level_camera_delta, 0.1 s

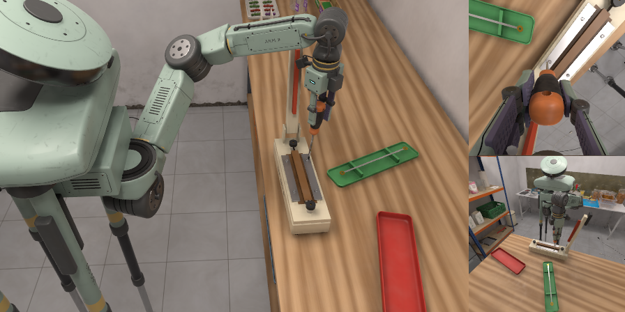R 211 655 865, 0 100 1, -76 1 -65, 31. Base. Camera 889, -1 68 73, 100 1 0

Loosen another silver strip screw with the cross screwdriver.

R502499503499443500491 B500500500
